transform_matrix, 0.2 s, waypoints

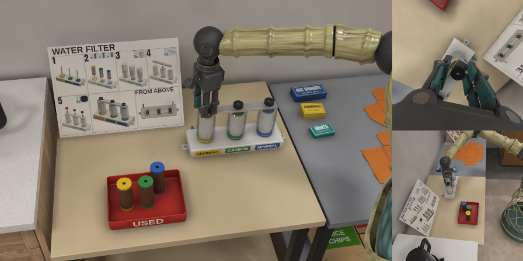R 781 -455 180, 1 0 -100, 91 -42 1, 36. Camera 135 426 1132, 44 -57 -70, -78 -63 2
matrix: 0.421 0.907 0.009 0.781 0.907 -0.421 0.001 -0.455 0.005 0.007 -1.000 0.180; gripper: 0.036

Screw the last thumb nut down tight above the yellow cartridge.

matrix: 0.427 0.904 -0.004 0.778 0.904 -0.427 0.004 -0.486 0.002 -0.006 -1.000 0.179; gripper: 0.034
